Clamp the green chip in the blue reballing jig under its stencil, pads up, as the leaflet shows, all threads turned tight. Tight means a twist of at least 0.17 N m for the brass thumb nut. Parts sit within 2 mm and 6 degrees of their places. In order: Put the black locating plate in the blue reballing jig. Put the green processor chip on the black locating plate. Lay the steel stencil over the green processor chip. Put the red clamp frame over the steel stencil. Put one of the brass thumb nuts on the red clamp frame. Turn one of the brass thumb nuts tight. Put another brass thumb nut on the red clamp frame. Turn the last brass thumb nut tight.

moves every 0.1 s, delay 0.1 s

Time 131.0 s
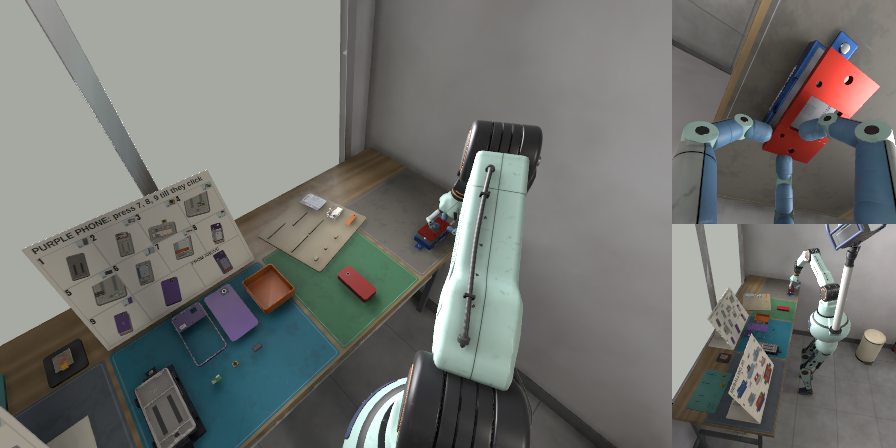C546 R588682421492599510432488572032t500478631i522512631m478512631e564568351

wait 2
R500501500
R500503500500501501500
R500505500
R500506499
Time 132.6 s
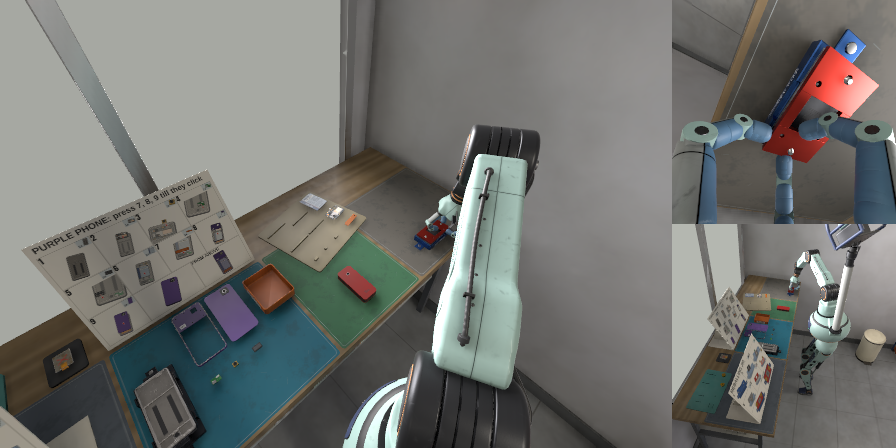C546 R588685421492599510433487573033t500478631i523512631m478513632e565571352

Rt500496500i502502499
Rm498502500
Rt500498500i500501500m499501500
Rt500498500
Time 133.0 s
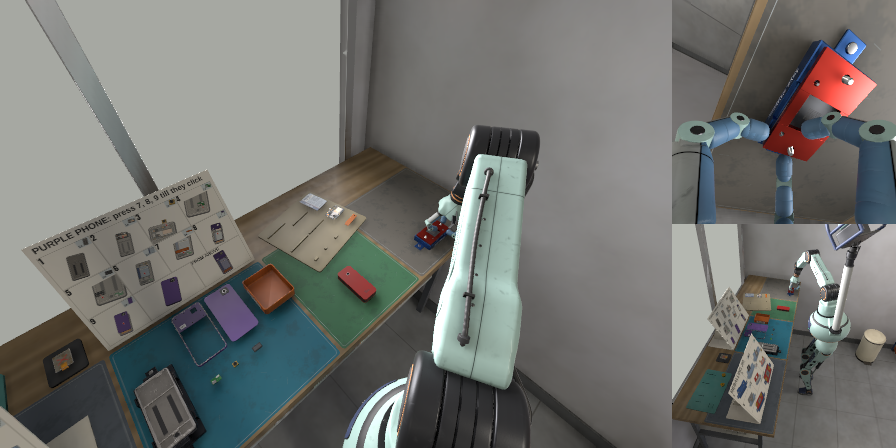C546 R588685421492599510433487573039t500474631i525514631m475515632e565571352

Rt500497501i500500501
Ri501500501m499500501
hold
R500499500t500499501
Rt500499501i501501500
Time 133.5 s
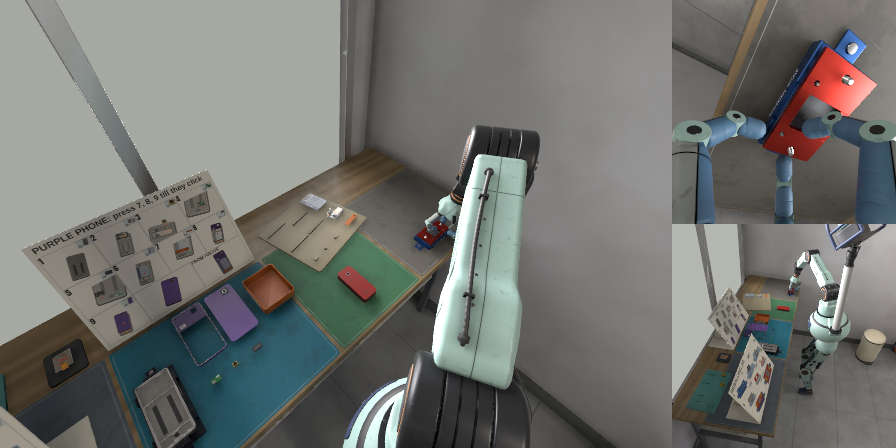C546 R588685421492599510433487573042t500471632i525514632m474515633e565571352

R500498500
R500496500
R500492500
R500488500
